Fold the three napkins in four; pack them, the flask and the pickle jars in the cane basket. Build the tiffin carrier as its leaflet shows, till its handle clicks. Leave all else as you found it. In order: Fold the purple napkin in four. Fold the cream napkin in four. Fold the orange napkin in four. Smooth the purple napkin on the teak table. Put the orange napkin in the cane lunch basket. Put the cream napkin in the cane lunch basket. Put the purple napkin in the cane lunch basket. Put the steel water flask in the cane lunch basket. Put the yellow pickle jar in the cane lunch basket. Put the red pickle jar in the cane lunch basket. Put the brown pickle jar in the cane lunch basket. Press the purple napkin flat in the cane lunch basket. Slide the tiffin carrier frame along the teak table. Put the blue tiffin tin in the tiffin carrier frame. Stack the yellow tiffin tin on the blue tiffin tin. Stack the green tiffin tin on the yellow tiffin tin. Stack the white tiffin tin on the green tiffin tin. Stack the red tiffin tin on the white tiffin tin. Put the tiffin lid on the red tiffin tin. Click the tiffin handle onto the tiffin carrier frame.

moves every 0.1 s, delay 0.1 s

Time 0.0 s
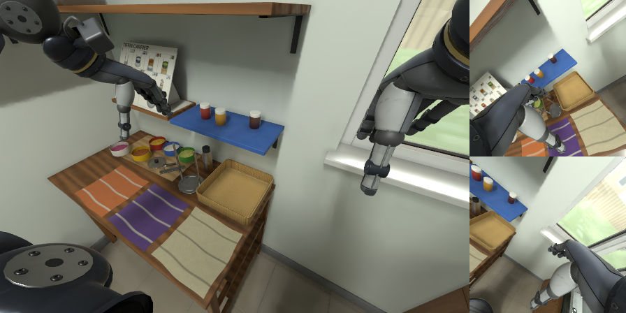C538 R544535294500600500548500588096t515488623i521606624m504606625r487607622l472604602e602494231 L453547338500600500452500412096t515512623i521394624m504394625r487393622l472396602e378526276 E528539

hold
E509503
E533510
E566521
E599531
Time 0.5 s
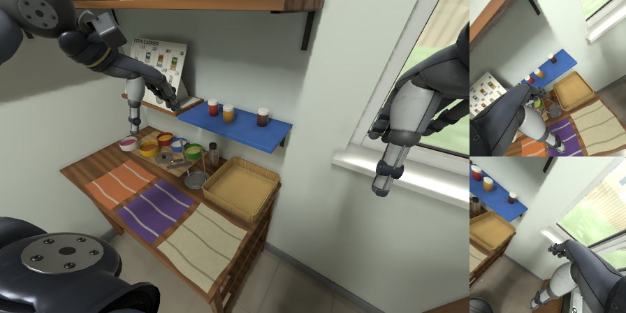C540 R552534289500600500558500582096t515488623i521606624m504606625r487607622l472604602e602493220 L467546343500600500443500418096t515512623i521394624m504394625r487393622l472396602e385526290 E535541

E623539
E632542
E626540
E604533
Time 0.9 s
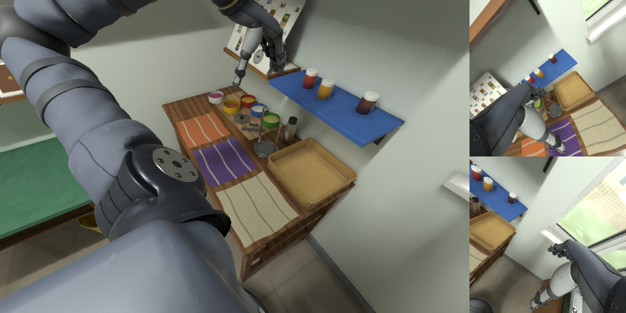C550 R577530256500600500591500541096t515488623i521606624m504606625r487607622l472604602e585490171 L531542347500600500409500459096t515512623i521394624m504394625r487393622l472396602e434522343 E566551

E571522
hold
hold
hold
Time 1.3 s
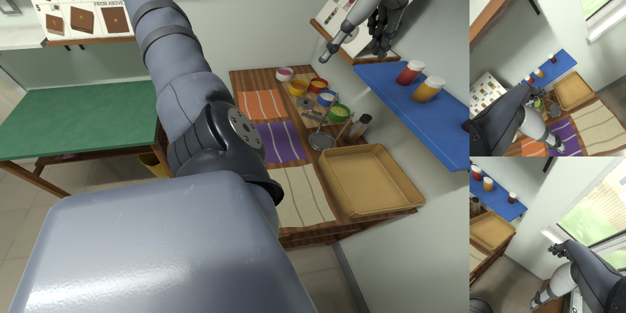C555 R581529238500600500598500518096t515488623i521606624m504606625r487607622l472604602e568488154 L559540337500600500402500482096t515512623i521394624m504394625r487393622l472396602e463520357 E580555

hold
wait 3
B500500501
B500500505
B500500511
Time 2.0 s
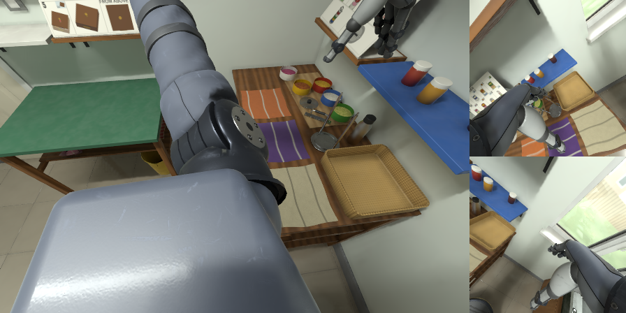C555 R581529238500600500599500517096t515488623i521606624m504606625r487607622l472604602e568488153 L559540337500600500401500483096t515512623i521394624m504394625r487393622l472396602e464520357 E580555

B500500517
B500500522
L499500501 B500500527
B500500532
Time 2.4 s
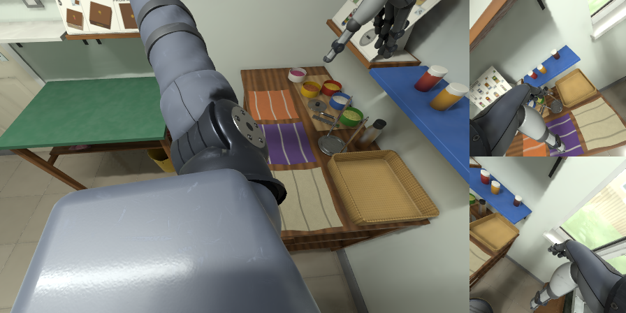C555 R581529238500600500599500517096t515488623i521606624m504606625r487607622l472604602e568488153 L559540337500600500401500483096t515512623i521394624m504394625r487393622l472396602e464520357 E580555

B500500537
B500500541
L499500500 B500500546
R499500501 B500500550
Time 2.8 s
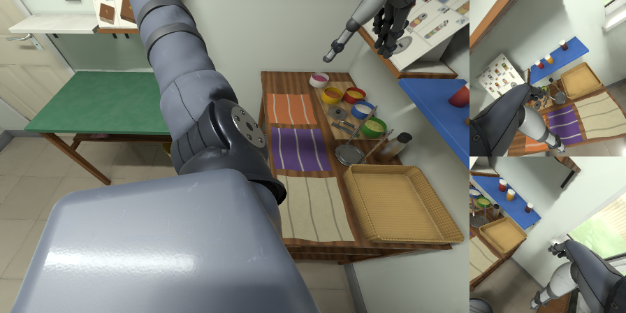C555 R581529238500600500599500517096t515488623i521606624m504606625r487607622l472604602e568488154 L559540337500600500401500483096t515512623i521394624m504394625r487393622l472396602e464520357 E580555

B500500555
B500500558
B500500562
B500500566
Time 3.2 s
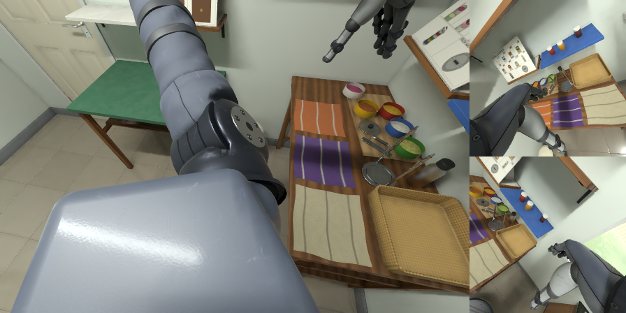C555 R581529238500600500599500517096t515488623i521606624m504606625r487607622l472604602e568488154 L559541337500600500401500483096t515512623i521394624m504394625r487393622l472396602e464520357 E580555

B500500570
B500500572
B500500575
L499500500 B500500578
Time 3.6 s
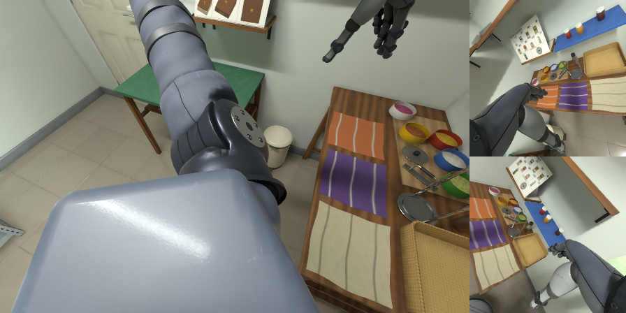C555 R581529238500600500599500517096t515488623i521606624m504606625r487607622l472604602e568488154 L559541337500600500401500483096t515512623i521394624m504394625r487393622l472396602e464520357 E580555

B500500580
L499499500 B500500582
B500500583
B500500585
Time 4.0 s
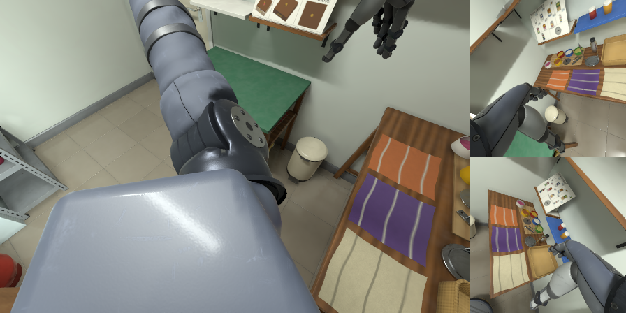C555 R581529238500600500599500517096t515488623i521606624m504606625r487607622l472604602e565488151 L559540337500600500401500483096t515512623i521394624m504394625r487393622l472396602e468520358 E580555

B500500586
B500500586
B500500586
B500500586
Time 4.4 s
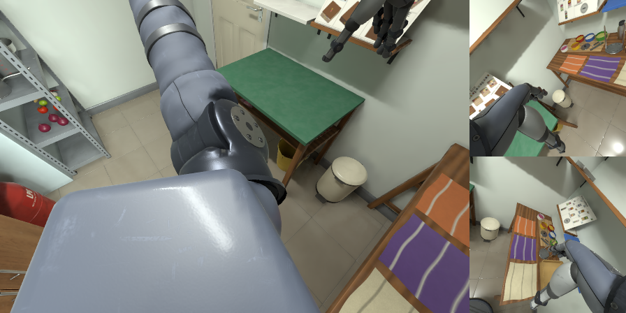C555 R581529238500600500599500517096t515488623i521606624m504606625r487607622l472604602e568488154 L559540337500600500401500483096t515512623i521394624m504394625r487393622l472396602e463520357 E580555

B500500586
B500500586
B500500585
B500500583
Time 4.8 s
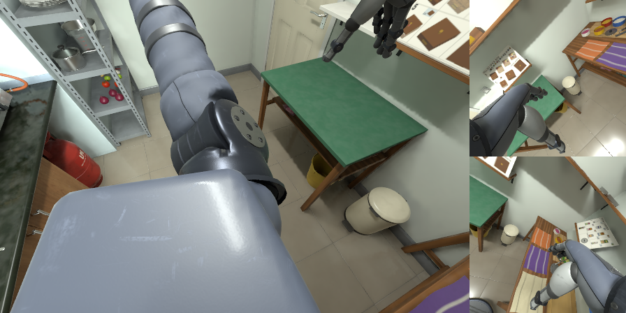C555 R581529238500600500599500517096t515488623i521606624m504606625r487607622l472604602e568488154 L559540337500600500401500483096t515512623i521394624m504394625r487393622l472396602e463520357 E580555

B500500581
B500500579
B500500576
B500500574
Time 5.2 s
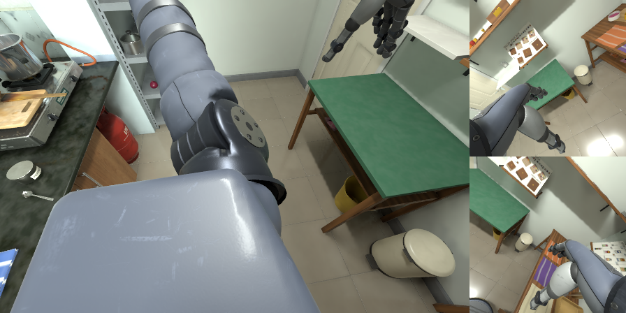C555 R581529238500600500599500517096t515488623i521606624m504606625r487607622l472604602e568488154 L559540337500600500401500483096t515512623i521394624m504394625r487393622l472396602e463520357 E580555

B500500571
B500500568
B500500564
B500500560
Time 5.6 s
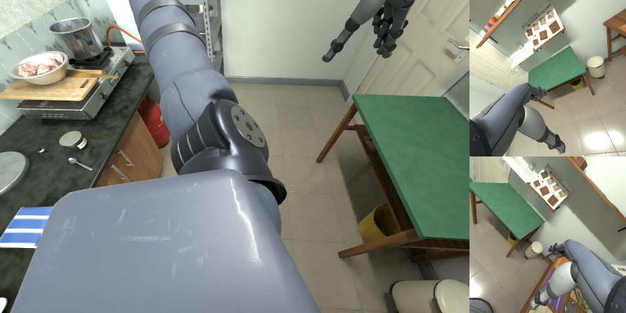C555 R581529238500600500599500517096t515488623i521606624m504606625r487607622l472604602e568488154 L559540337500600500401500483096t515512623i521394624m504394625r487393622l472396602e463520357 E580555

L500500499 B500500556
B500500552
B500500548
B500500544
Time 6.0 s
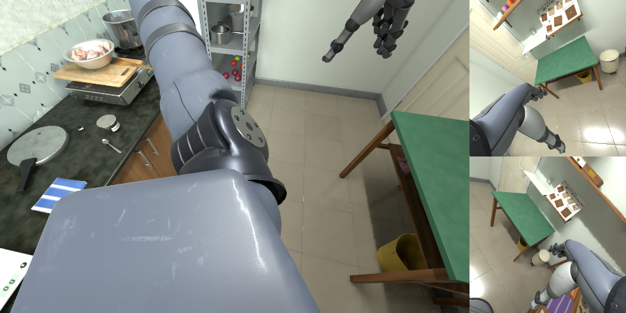C555 R581529238500600500599500517096t515488623i521606624m504606625r487607622l472604602e568488154 L559540337500600500401500483096t515512623i521394624m504394625r487393622l472396602e463520357 E580555

L501500499 B500500539
B500500534
B500500529
B500500524
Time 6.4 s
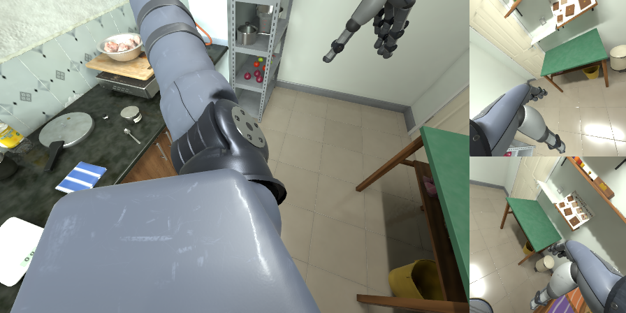C555 R581529238500600500599500517096t515488623i521606624m504606625r487607622l472604602e568488154 L559540337500600500401500483096t515512623i521394624m504394625r487393622l472396602e464520357 E580555

B500500518
R500500498 L501500499 B500500513
B500500508
hold
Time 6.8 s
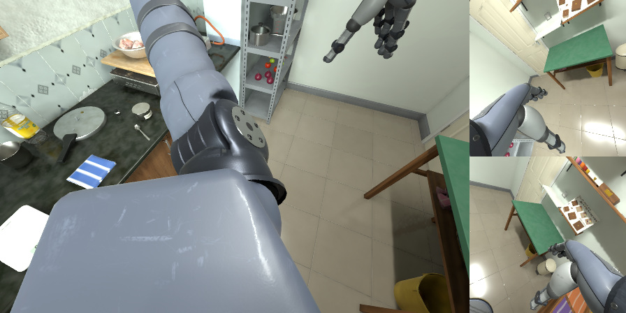C555 R581529238500600500599500517096t515488623i521606624m504606625r487607622l472604602e568488153 L560540337500600500401500483096t515512623i521394624m504394625r487393622l472396602e464520357 E580555

B504500495
B512500486
B520500476
R506501500 B527499468
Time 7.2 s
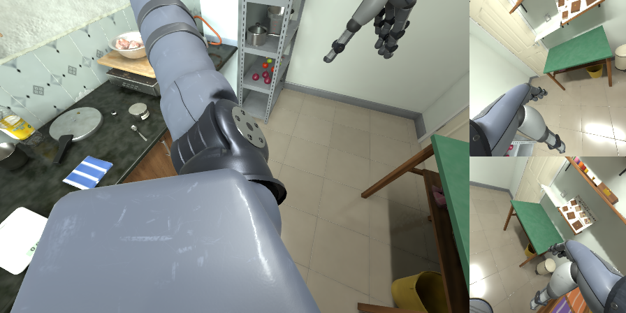C555 R581528238501600500599499517096t515488623i521606624m504606625r487607622l472604602e569488153 L560540337501600500401501483096t515512623i521394624m504394625r487393622l472396602e466520357 E580555

B534499459
B541498452
L503500498 B547498446
B552497440
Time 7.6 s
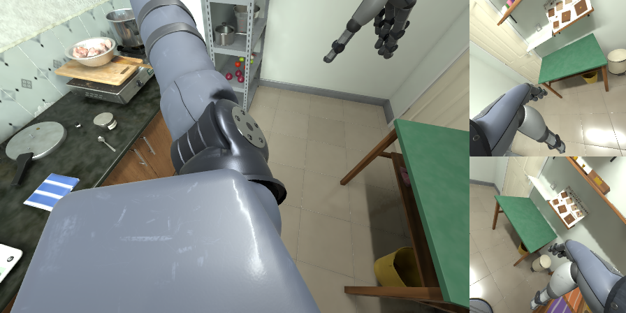C555 R581528238500600500599500517096t515488623i521606624m504606625r487607622l472604602e568488153 L560541337500600500401500483096t515512623i521394624m504394625r487393622l472396602e465520357 E580555

R502501498 B557497434
B562496428
B565495425
B568495422
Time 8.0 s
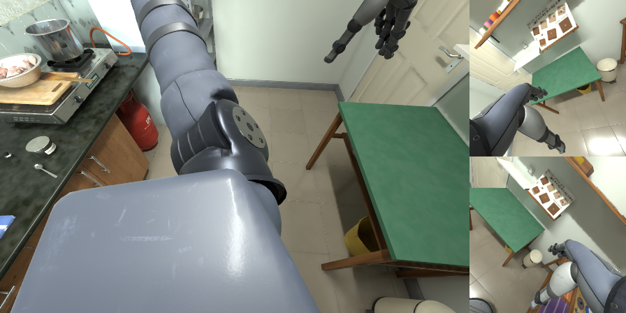C555 R581529238500600500599500517096t515488623i521606624m504606625r487607622l472604602e568488153 L560541336500600500401500483096t515512623i521394624m504394625r487393622l472396602e465520357 E580555

B569495421
B570495420
B570494419
B570494420
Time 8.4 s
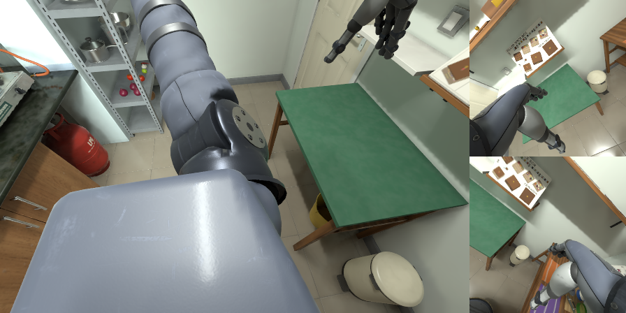C555 R581529238500600500599500517096t515488623i521606624m504606625r487607622l472604602e568488153 L560541336500600500401500483096t515512623i521394624m504394625r487393622l472396602e464520357 E580555

B568495423
B565495427
B561495429
B557496434
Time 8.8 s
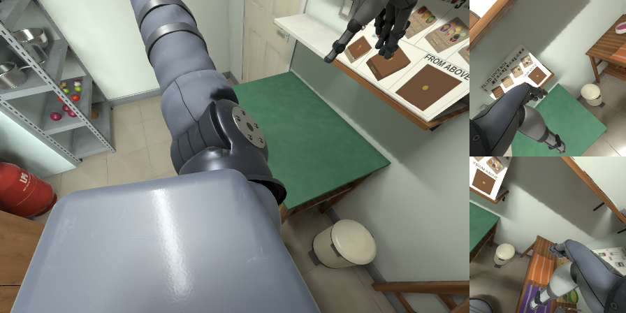C555 R581529238500600500599500517096t515488623i521606624m504606625r487607622l472604602e567488153 L560541336500600500401500483096t515512623i521394624m504394625r487393622l472396602e463520357 E580555

B553496442
B548497447
R498499499 B541497454
L498499500 B534498462
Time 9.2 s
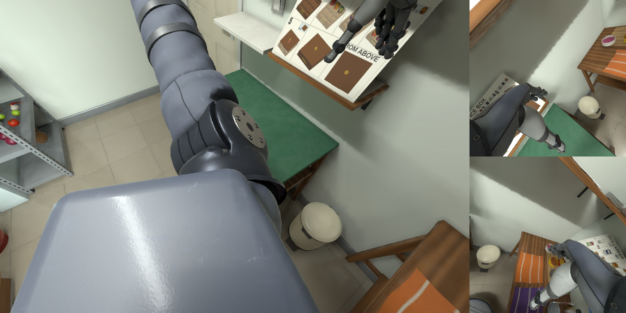C555 R581529238500600500599500517096t515488623i521606624m504606625r487607622l472604602e567488153 L560541336500600500401500483096t515512623i521394624m504394625r487393622l472396602e463520357 E580555

B527498470
B520499479
L495499500 B512499488
R496499501 B505499495
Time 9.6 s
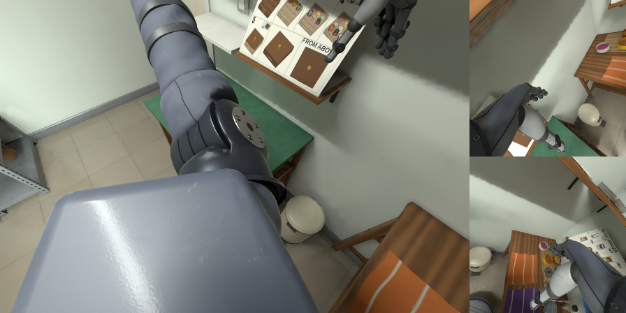C555 R581529238500600500599500517096t515488623i521606624m504606625r487607622l472604602e567488153 L560541337500600500401500483096t515512623i521394624m504394625r487393622l472396602e463520357 E580555

B501499493
B499499485
B499499474
B500499465
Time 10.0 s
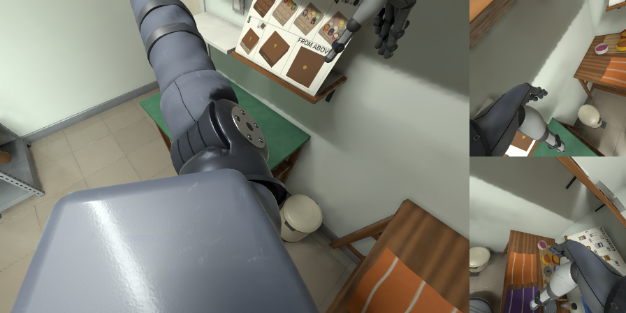C555 R581529238500600500599500517096t515488623i521606624m504606625r487607622l472604602e569488153 L560540337500600500401500483096t515512623i521394624m504394625r487393622l472396602e465520357 E580555

L503500497 B500499457
B500499451
R500500499 B500499444
B500499438
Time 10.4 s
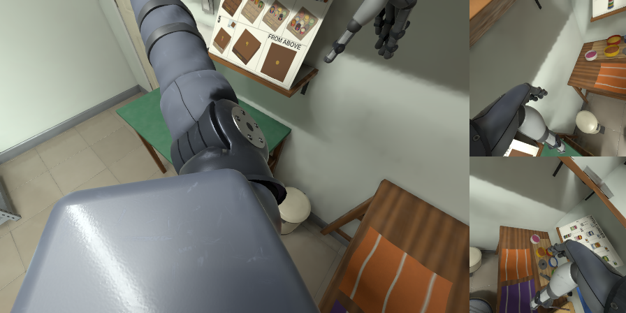C555 R581529238500600500599500517096t515488623i521606624m504606625r487607622l472604602e568488153 L560541337500600500401500483096t515512623i521394624m504394625r487393622l472396602e464520357 E580555

L499499499 B500499432
B499499427
R501500498 L502500499 B499499424
B499499421
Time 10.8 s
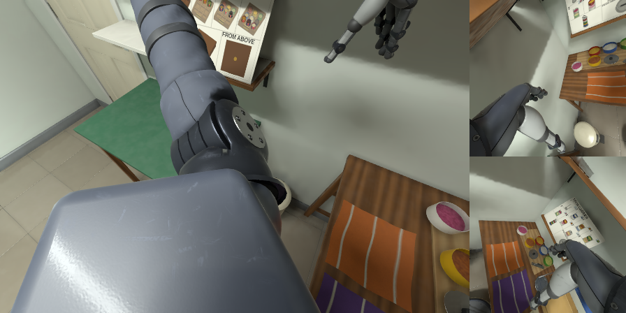C555 R581529238500600500599500517096t515488623i521606624m504606625r487607622l472604602e570488155 L560540336500600500401500483096t515512623i521394624m504394625r487393622l472396602e461520356 E580555

B500499419
B499499419
B499499420
B499499421
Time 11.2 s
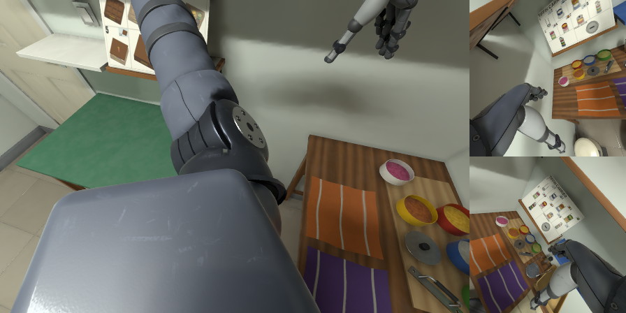C555 R581529238500600500599500517096t515488623i521606624m504606625r487607622l472604602e568488153 L560541337500600500401500483096t515512623i521394624m504394625r487393622l472396602e464520357 E580555

B499499423
B499498428
B499498433
B499498439
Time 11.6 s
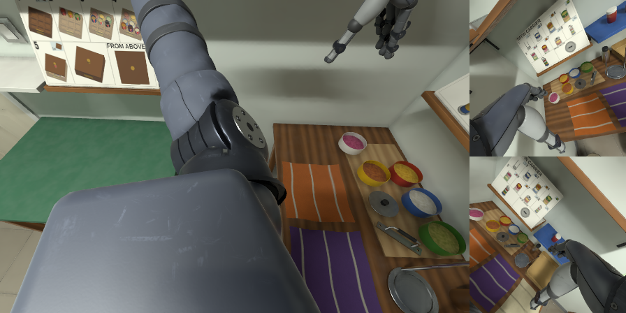C555 R581529238500600500599500517096t515488623i521606624m504606625r487607622l472604602e568488153 L560541337500600500401500483096t515512623i521394624m504394625r487393622l472396602e464520357 E580555

B499498445
B499498452
R500500501 L499500500 B499498461
B499498470
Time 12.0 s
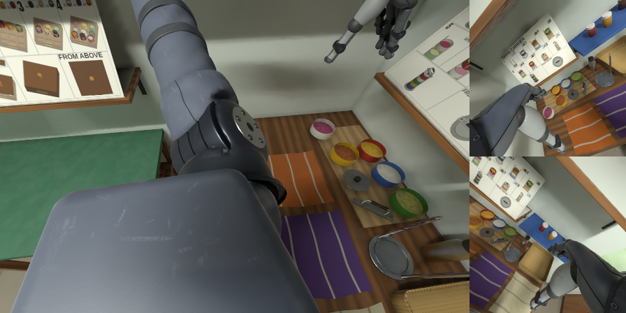C555 R581529238500600500599500517096t515488623i521606624m504606625r487607622l472604602e568488153 L560541337500600500401500483096t515512623i521394624m504394625r487393622l472396602e464520357 E580555

L498500501 B499498479
B499498487
R499500501
R499500501 L499500501
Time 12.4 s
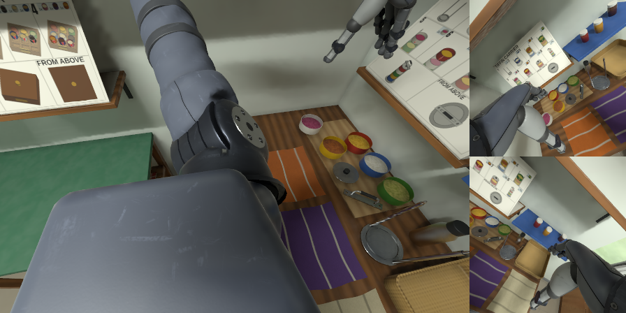C555 R581529238500600500599500517096t515488623i521606624m504606625r487607622l472604602e568488153 L560540337500600500401500483096t515512623i521394624m504394625r487393622l472396602e464520357 E580555

hold
hold
hold
B500500500 E499500
E488499
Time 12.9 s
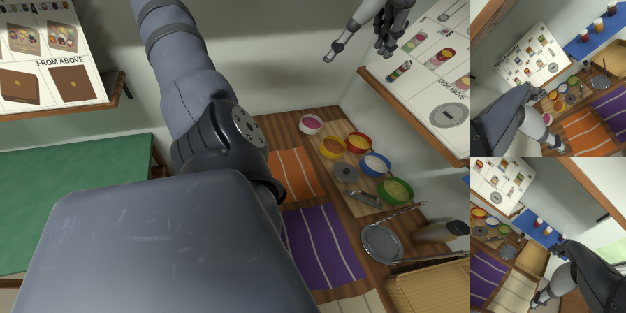C555 R581529238500600500599500517096t515488623i521606624m504606625r487607622l472604602e568488153 L559540337500600500401500483096t515512623i521394624m504394625r487393622l472396602e464520357 E580555

E465498
E433497
E401496
E375495
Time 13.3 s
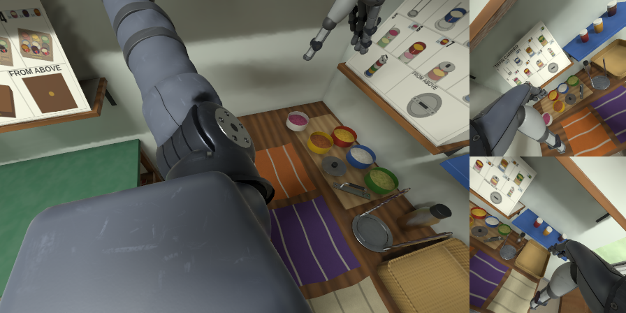C554 R579529252500600500594500534096t515488623i521606624m504606625r487607622l472604602e580488166 L540541345500600500406500466096t515512623i521394624m504394625r487393622l472396602e442520349 E570555

E357494
E350494
E354494
E370495
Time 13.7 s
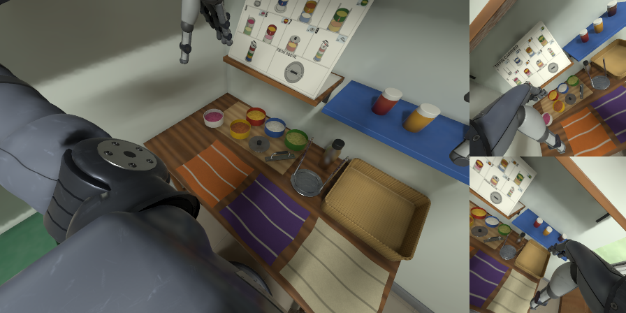C553 R552529292500600500558500582096t515488623i521606624m504606625r487607622l472604602e602489222 L467541346500600500442500418096t515512623i521394624m504394625r487393622l472396602e385521293 E535553

E395496
E428497
hold
hold
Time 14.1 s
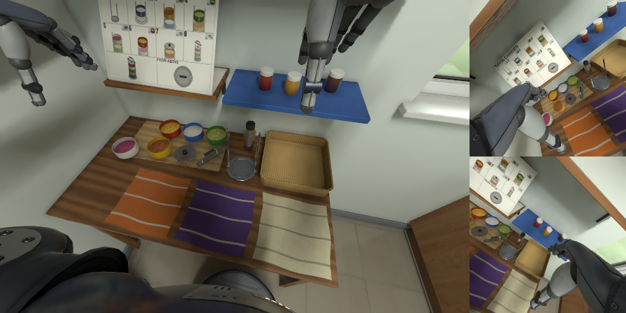C552 R521530308500600500518500598096t515488623i521606624m504606625r487607622l472604602e596489266 L420542321500600500483500402096t515512623i521394624m504394625r487393622l472396602e369521238 E510552

hold
hold
hold
hold
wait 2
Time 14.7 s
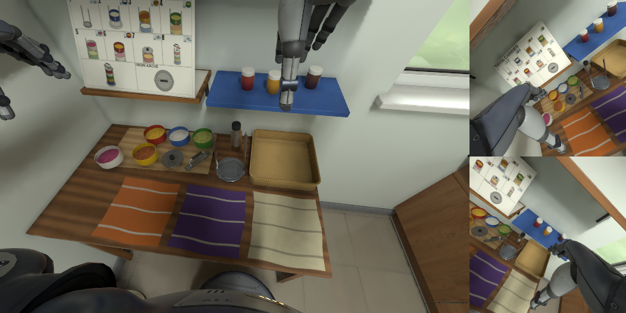C552 R518530308500600500514500599096t515488623i521606624m504606625r487607622l472604602e594489269 L417542318500600500486500401096t515512623i521394624m504394625r487393622l472396602e369521233 E508552

R499502501499500501500
R496506502498500503500
R492511503496500505500e500504505
R489516504494500507500e499505507
R486520505492501509500e500508510
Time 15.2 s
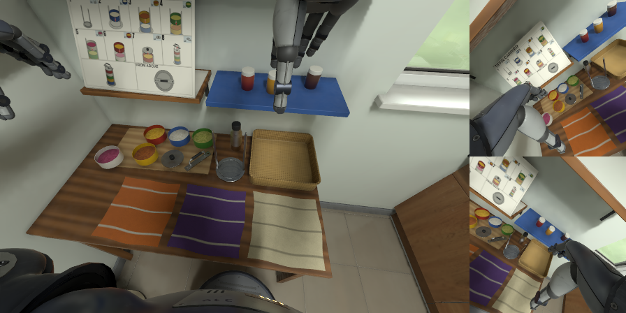C552 R516532309496600497514504599096t515488623i521606624m504606625r487607622l472604602e594490271 L417541318500600500486500401096t515512623i521394624m504394625r487393622l472396602e369521233 E508552

R483523505490501512500e500510513
R480527505488502514500e500513515
R478530505486503516500e500515516
R476532505484505518500e500518518
